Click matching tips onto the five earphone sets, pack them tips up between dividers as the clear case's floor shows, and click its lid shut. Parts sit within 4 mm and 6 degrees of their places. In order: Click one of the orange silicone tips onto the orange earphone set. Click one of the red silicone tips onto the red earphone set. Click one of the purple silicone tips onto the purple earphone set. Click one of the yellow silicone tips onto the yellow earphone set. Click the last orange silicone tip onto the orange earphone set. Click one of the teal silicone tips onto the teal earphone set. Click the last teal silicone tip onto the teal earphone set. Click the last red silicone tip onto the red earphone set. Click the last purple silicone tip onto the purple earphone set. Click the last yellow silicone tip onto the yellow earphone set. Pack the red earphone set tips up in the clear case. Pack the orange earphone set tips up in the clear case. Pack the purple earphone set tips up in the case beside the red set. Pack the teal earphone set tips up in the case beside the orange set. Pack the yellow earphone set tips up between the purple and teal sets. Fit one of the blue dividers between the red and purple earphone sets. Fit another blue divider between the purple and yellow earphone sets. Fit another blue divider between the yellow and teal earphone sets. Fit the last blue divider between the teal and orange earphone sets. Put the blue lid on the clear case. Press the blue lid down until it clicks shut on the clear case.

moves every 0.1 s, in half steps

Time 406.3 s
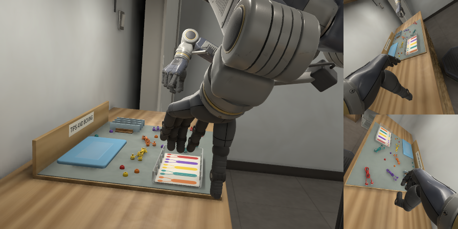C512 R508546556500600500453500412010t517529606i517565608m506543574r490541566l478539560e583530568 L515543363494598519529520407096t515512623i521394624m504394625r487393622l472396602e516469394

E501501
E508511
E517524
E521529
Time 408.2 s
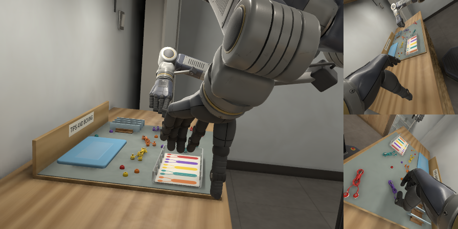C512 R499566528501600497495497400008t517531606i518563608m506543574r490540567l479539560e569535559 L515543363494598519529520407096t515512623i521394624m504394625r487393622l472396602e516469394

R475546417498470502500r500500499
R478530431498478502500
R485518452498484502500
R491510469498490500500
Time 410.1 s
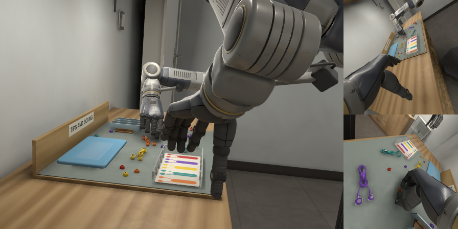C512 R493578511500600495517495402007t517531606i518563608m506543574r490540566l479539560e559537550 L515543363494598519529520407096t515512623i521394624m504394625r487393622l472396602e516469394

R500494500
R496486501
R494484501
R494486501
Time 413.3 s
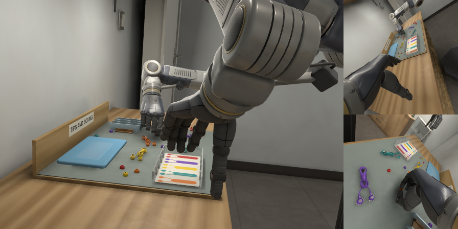C512 R493576511501600496517495402000t517534606i519555608m506544571r490541563l478539557e559536551 L515543363494598519529520407096t515512623i521394624m504394625r487393622l472396602e516469394

R502486502
R502490502
hold
hold
hold
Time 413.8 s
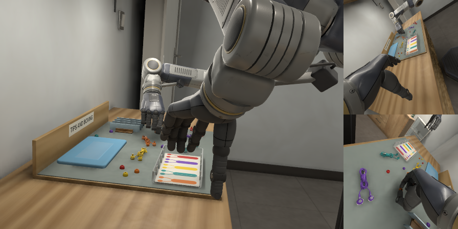C512 R493574511501600495517495402000t517534606i519555608m506544571r490541563l478539557e559536552 L515543363494598519529520407096t515512623i521394624m504394625r487393622l472396602e516469394

R497490486500496500500
R493480471500488500500
R491474449502476500500
R487474433502464502500
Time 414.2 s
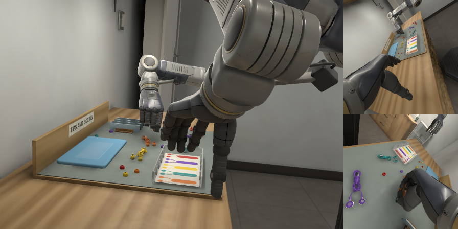C512 R492571505501600496526496404000t517534606i519555608m506544571r490541563l478539557e553533549 L515543363494598519529520407096t515512623i521394624m504394625r487393622l472396602e516469394

R486482427500458502500
R487494433500458500500
R489504441500466500500
R491508449500476502500
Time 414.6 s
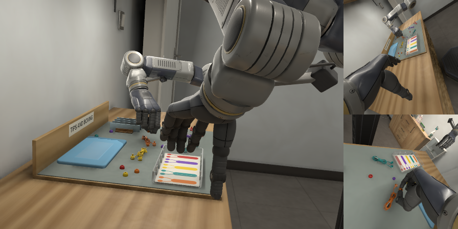C512 R488569490502600497553496416000t517534606i519555608m506544571r490541563l478539557e541527538 L515544363494598519529520407096t515512623i521394624m504394625r487393622l472396602e516469394

R494508464500486502500
R498506480500492500500
R500504492500496500500
hold
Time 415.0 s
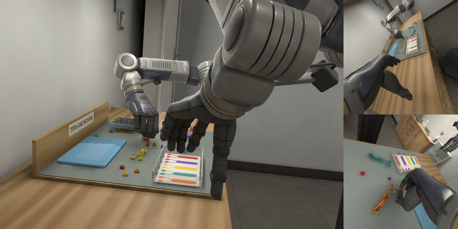C512 R487571485502600498560497420000t517534606i519555608m506544571r490541563l478539557e537526533 L515544363494598519529520407096t515512623i521394624m504394625r487393622l472396602e516469394

hold
hold
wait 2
R503498503
hold
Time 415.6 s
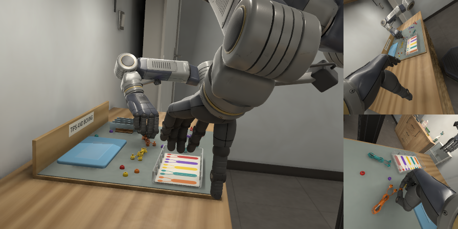C512 R487571485502600498560497420000t517534606i519555608m506544571r490541563l478539557e537526533 L515544363494598519529520407096t515512623i521394624m504394625r487393622l472396602e516469394

hold
hold
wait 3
R505502503e499494504
R508504506
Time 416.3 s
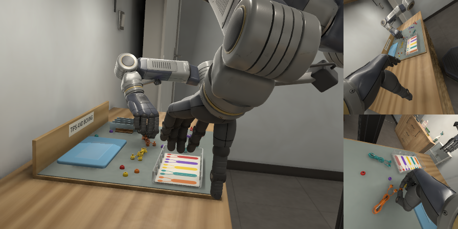C512 R487571485502600497560497420000t517534606i519555608m506544571r490541563l478539557e537525534 L515544363494598519529520407096t515512623i521394624m504394625r487393622l472396602e516469394

R508506510
R508508508
R505508503
R502506500
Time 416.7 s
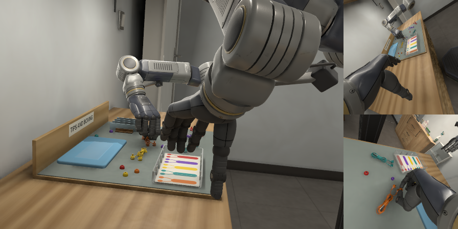C512 R488573487502600497560497420000t517534606i519555608m506544571r490541563l478539557e539526535 L515543363494598519529520407096t515512623i521394624m504394625r487393622l472396602e516469394

R502504498
R502504498
hold
R502502500
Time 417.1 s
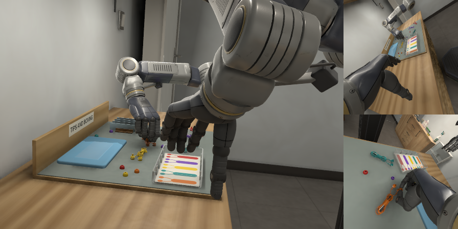C512 R488574486502600497560497420000t517534606i519555608m506544571r490541563l478539557e538527534 L515544363494598519529520407096t515512623i521394624m504394625r487393622l472396602e516469394

R502502500
R504502501
hold
R502500502
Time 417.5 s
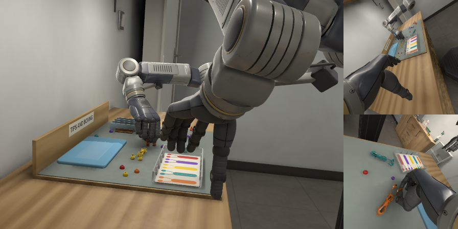C512 R488575486502600497560497420000t517534606i519555608m506544571r490541563l478539557e539527534 L515544363494598519529520407096t515512623i521394624m504394625r487393622l472396602e516469394

hold
hold
Rt501503499i501497499
Rt501506498i501495498m500500498r500500498l500501498
R502502502t501508497i501493497m500500497r500500497l501501498
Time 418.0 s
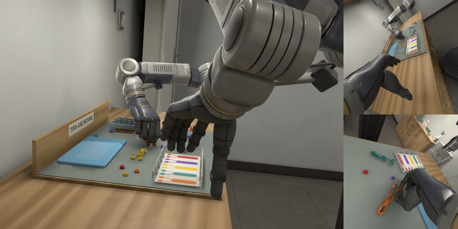C512 R488575486502600497560497420000t518535607i519555608m506544570r490541562l478540556e539527534 L515544363494598519529520407096t515512623i521394624m504394625r487393622l472396602e516469394

R502504502t501507496m500500497l501501498
R502506500t501508496i501493496m500500497r500500497l501501498
R502508500m500500497l500501498
R502510502t502509496i502492496m500500497r500501497l500500498
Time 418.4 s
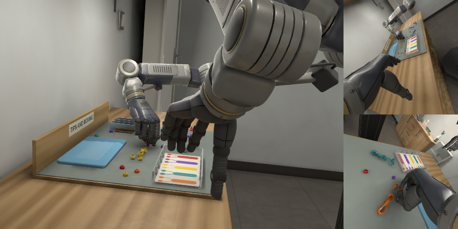C512 R488576486502600497560497420000t517535606i519554607m507544566r490541558l479541553e539527534 L515543363494598519529520407096t515512623i521394624m504394625r487393622l472396602e516469394

R502510502t502511495i502491496m500500497l500500498
Rt502512495i502490495m500501498l500501498
Rt502513494i501488493r499501499
Rt502512494i501490493m500501499
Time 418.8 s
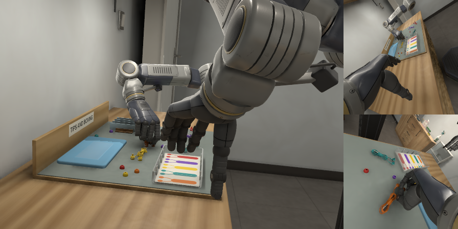C512 R488576486502600497560497420000t517539604i520551606m506545563r490542556l478542551e539527534 L515544363494598519529520407096t515512623i521394624m504394625r487393622l472396602e516469394

Rt502512494i502489493
R502506500t503513493i503487492
R502508500t503515492i503486491
R502508500t503514493i503487492r500501499
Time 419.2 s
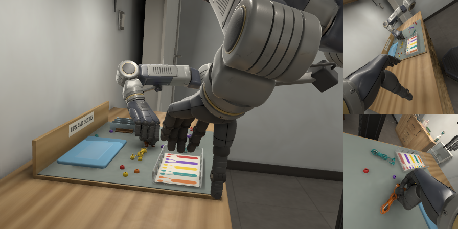C512 R488577486502600497560497420000t517540604i520550606m507545563r490543556l478542551e539528534 L515543363494598519529520407096t515512623i521394624m504394625r487393622l472396602e516469394

Rt503515491i503486490
hold
Rt503516491i503485490
hold
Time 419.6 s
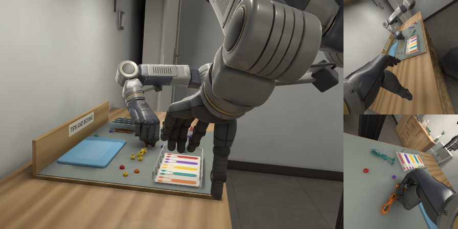C512 R488576486502600497560497420000t517540604i520550607m507545563r490543556l478542551e539527533 L515543363494598519529520407096t515512623i521394624m504394625r487393622l472396602e516469394

hold
R502498502t502510494i502492493m500500502r500499502l500499501
R502490502t501500500i500504499m500499504r500497506l501499503
R502486500t500491502i498512501m500499509r500498509l501497506
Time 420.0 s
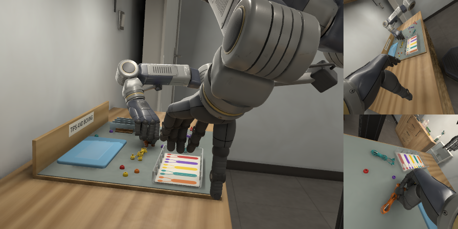C512 R488575486502600498560497420000t517541604i519552606m507544566r490541559l478541553e539527534 L515544363494598519529520407096t515512623i521394624m504394625r487393622l472396602e516469394

R502486500t500490502i498512501m500499506r500499507l501498507
R504482501t500491502r500500504
R504480501m500500502r500500502
R502486502l500500501
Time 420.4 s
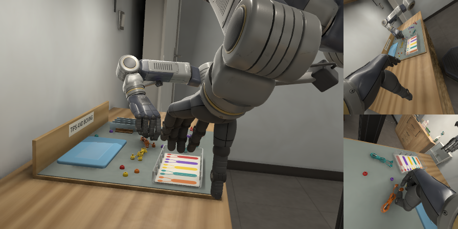C512 R489572486502600497560497420007t517531607i518563608m507543571r490541565l479539559e539527534 L515543363494598519530520407096t515512623i521394624m504394625r487393622l472396602e516469394

Rm500500502
Rm500500502
hold
R500498500m500500502
R493492495
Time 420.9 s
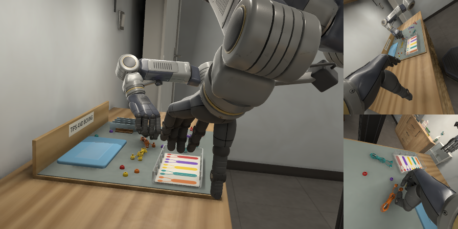C512 R488571486502600497560497420007t517531607i518563608m507543574r490541566l479539559e538526534 L515543363494598519529520407096t515512623i521394624m504394625r487393622l472396602e516469394

R486488491
R483490487
R485496487
hold
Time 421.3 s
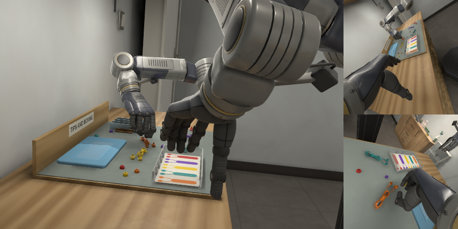C512 R484570483502600497560497420007t517531607i518563608m507543574r490541566l479539559e535523530 L515544363494598519529520407096t515512623i521394624m504394625r487393622l472396602e516469394

hold
hold
hold
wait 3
R508504498t500505500i500495500
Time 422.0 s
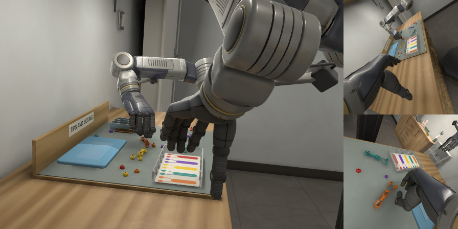C512 R484570483502600497560497420007t517531607i518563608m507543574r490541566l479539559e535523530 L515544363494598519529520407096t515512623i521394624m504394625r487393622l472396602e516469394

R516508496
R518510496
R516508496t500502500i500495500
Ri500495500
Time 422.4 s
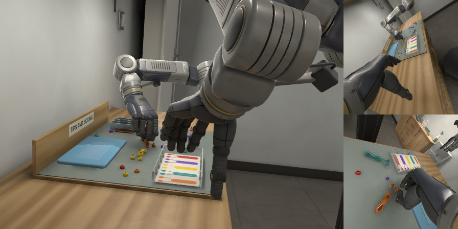C512 R487572482502600498560497420000t517536607i518558608m507543574r490541566l479539559e537526531 L515543363494598519529520407096t515512623i521394624m504394625r487393622l472396602e516469394

Rt500501500i500495500
Rt500502500i500495500
Rt500503500i500497500
Rt500503500
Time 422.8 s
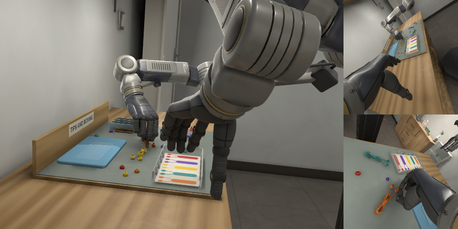C512 R487572482502600497560497420000t517538607i519552608m507543574r490541566l479539559e537526531 L515544363494598519529520407096t515512623i521394624m504394625r487393622l472396602e516469394

Rt500504500
Rt500505499
Rt501504497i501495497m500500499
R504500501t501504497m500500497r500500497l501500497
R504506501t501501498i501496498
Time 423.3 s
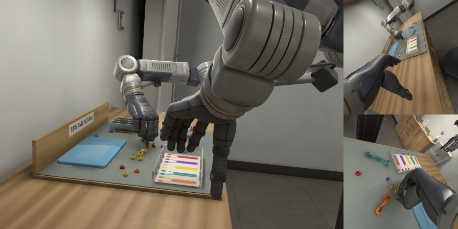C512 R487573482502600497560497420000t517540606i519551608m507543572r490541564l479539558e537526532 L515544363494598519529520407096t515512623i521394624m504394625r487393622l472396602e516469394

R502512502m500500497r500500497
R502512502m500500497r500500497l500501498
R502512502t501505498i501495498r500501498
Rt502512494i502490494m500500498r500501498
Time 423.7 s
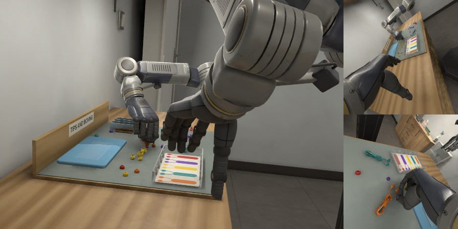C512 R487574482502600497560497420000t518540605i520550607m507543569r490541561l479540555e537527531 L515543363494598519529520407096t515512623i521394624m504394625r487393622l472396602e516469394

R500510502t502518489i503484489m500500497r500501498l500501498
Rr500500497
Rt503518489m500500497r500501497l500501498
hold
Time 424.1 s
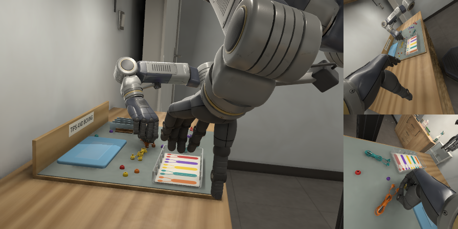C512 R487574482502600497560497420000t517540605i520550606m507543566r490542558l478541553e537527531 L515544363494598519529520407096t515512623i521394624m504394625r487393622l472396602e516469394

R502504502t503515491i503488491r500500499
R502498502t501505496i500498497m500500502r500500502l501499502
R502494502t501494501i499509500m499500505r500498506l500499503
R502490502t500490501i498513501r500499504l500498506
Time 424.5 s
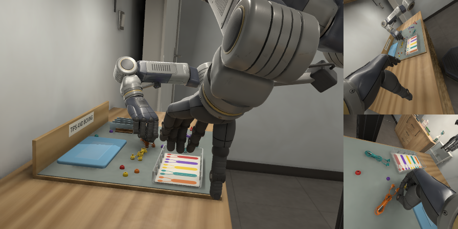C512 R487573482502600498560497420000t518539605i519555606m506543569r490541562l478540555e537527531 L515544363494598519529520407096t515512623i521394624m504394625r487393622l472396602e516469394

hold
Rm500500502r500500502l501499504
R502498502m500500502
Rm500500502r500500502
Rm500500502r500500502
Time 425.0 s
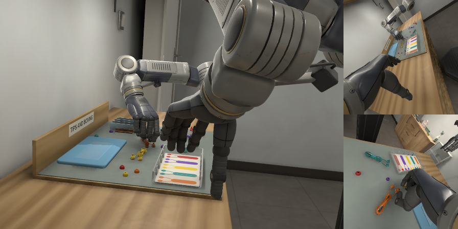C512 R487572482502600497560497420008t517531606i518564608m506543572r490541565l479539560e537526531 L515543363494598519530520407096t515512623i521394624m504394625r487393622l472396602e516469394

R512494510m500500502e503496514
R528486524500498500500
R549484546
R570490566498496498500e555526563
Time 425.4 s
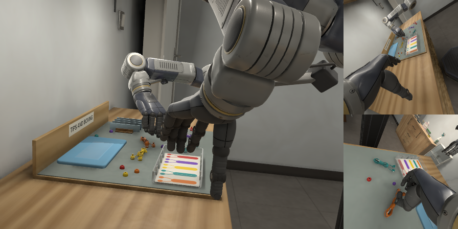C512 R495570489502600497561497421008t517530606i518564608m506543573r490541566l479539560e542528538 L515544363494598519529520407096t515512623i521394624m504394625r487393622l472396602e516469394

R573502570498494498500e561514570
R565518559e553500564
R549524544500496498500e541498546
R533522529e528504523
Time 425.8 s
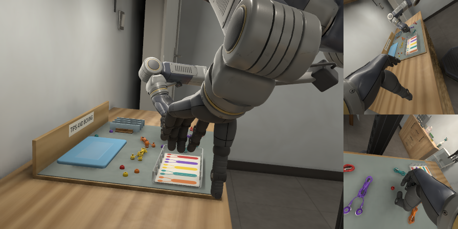C512 R507574501502600496563496423008t517530606i518564608m506543573r490541566l479539560e554530552 L515543363494598519529520407096t515512623i521394624m504394625r487393622l472396602e516469394

R518514514
R507504505
hold
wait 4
R507502505
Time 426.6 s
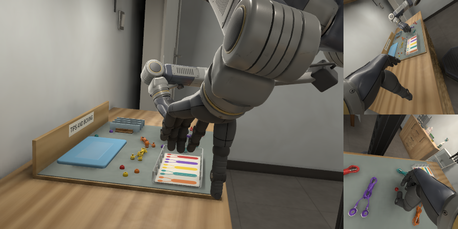C512 R509575502503600497564495423008t517530606i518564608m506543573r490541566l479539560e556531553 L515543363494598519529520407096t515512623i521394624m504394625r487393622l472396602e516469394

R512506510
R510510506
R505510503500498500500
R502506502
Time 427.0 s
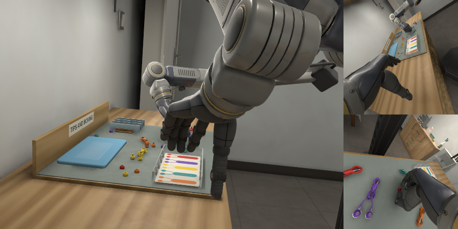C512 R510577504503600496564495423008t517530606i518564608m506543573r490541566l479539560e557532554 L515543363494598519529520407096t515512623i521394624m504394625r487393622l472396602e516469394

R502502500
hold
hold
R502500500t500504500i500496500
R502502500t500505500
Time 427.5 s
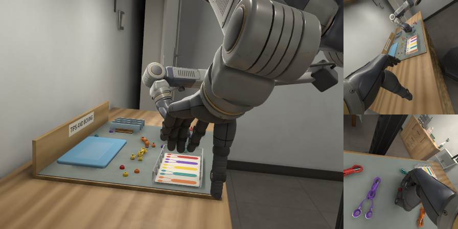C512 R510577504503600497564495423007t517531606i518563608m506543573r490541566l479539560e557532553 L515543363494598519529520407096t515512623i521394624m504394625r487393622l472396602e516469394

Ri500495500
Ri501495500
R502500502t500501500i501495500
Rt500501500i501495500
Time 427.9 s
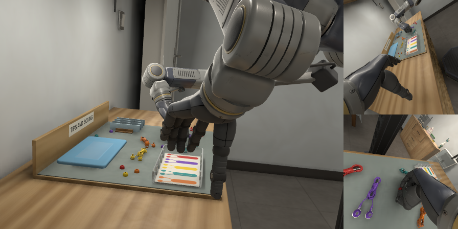C512 R510578504503600497564495423000t517535606i519558608m506543574r490541566l479539560e557532553 L515543363494598519529520407096t515512623i521394624m504394625r487393622l472396602e516469394

Rt500498499i500499499l500500499
Rm500500499r500500499l500501498
Rt501501499i500498499m500500498r500500498
Rr500500497l500501498
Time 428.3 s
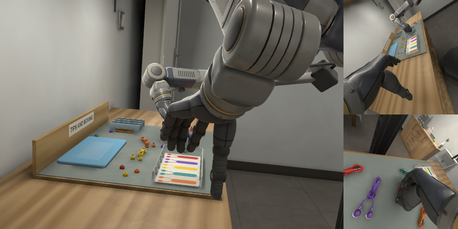C512 R510578504503600497564495423001t517534606i519556607m506543573r490541565l479539558e558532553 L515543363494598519529520407096t515512623i521394624m504394625r487393622l472396602e516469394

Rt500502500m500500498
Rl500500499
hold
hold
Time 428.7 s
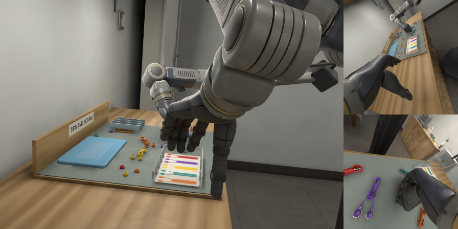C512 R510578504503600497564495423000t517534606i519556608m506543571r490541563l478540557e558532553 L515543363494598519529520407096t515512623i521394624m504394625r487393622l472396602e516469394

hold
hold
R502492500
R502484500
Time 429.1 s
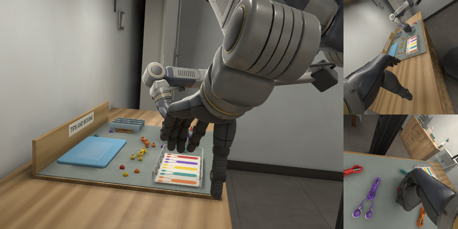C512 R510577504503600497564495423000t517535606i519555608m506543571r490540563l478540557e557532553 L515543363494598519529520407096t515512623i521394624m504394625r487393622l472396602e516469394

R502482500e495488507
R502486500e494484510
Re495488505
R502496502
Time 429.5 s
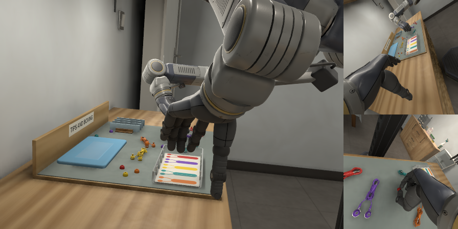C512 R510574504503600497564496423000t517535606i519555608m506543571r490540563l478540557e557530555 L515543363494598519529520407096t515512623i521394624m504394625r487393622l472396602e516469394

hold
hold
R506490517e505486513
R513480540500498500500e513468532
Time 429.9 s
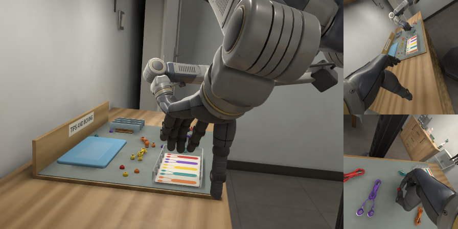C512 R511573506503600497564496424000t517535606i519555608m506543571r490540563l478540557e557528556 L515544363494598519529520407096t515512623i521394624m504394625r487393622l472396602e516469394

R524474570500496502500e525446550
R533474593500494502500e537436557
R536482605500492500500e543432554
R536494605502492500500e542446542
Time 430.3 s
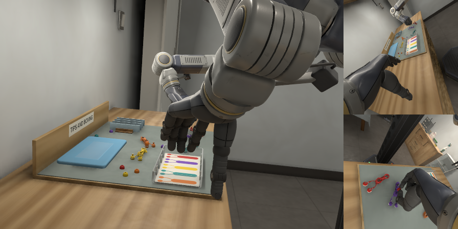C512 R518569527502600497568496427000t517535606i519555608m506543571r490540563l478540557e565516568 L515543363494598519529520407096t515512623i521394624m504394625r487393622l472396602e516469394

R531502591502494500500e533454529
R524504572500496500500e523466519
R515504548e517484511
R510506528502498500500
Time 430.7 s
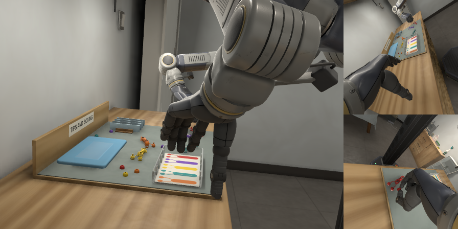C512 R522570541502600497570496428000t517535606i519555608m506543571r490540563l478540557e572508573 L515543363494598519529520407096t515512623i521394624m504394625r487393622l472396602e516469394

R507504513
hold
hold
hold
hold
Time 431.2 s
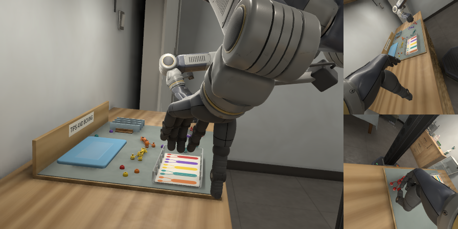C512 R522570542502600498570497429000t517535606i519555608m506543571r490540563l478540557e572508573 L515543363494598519529520407096t515512623i521394624m504394625r487393622l472396602e516469394

hold
R500500498
R499500496
hold
hold
R502498500
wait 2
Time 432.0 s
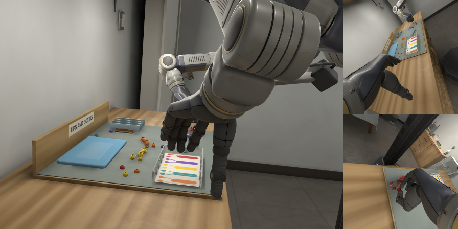C512 R522570542502600498570497429000t517534606i519555608m506543571r490540563l478540557e572509573 L515543363494598519529520407096t515512623i521394624m504394625r487393622l472396602e516469394

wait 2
R507502503
R511504504
R511506504
R511508504
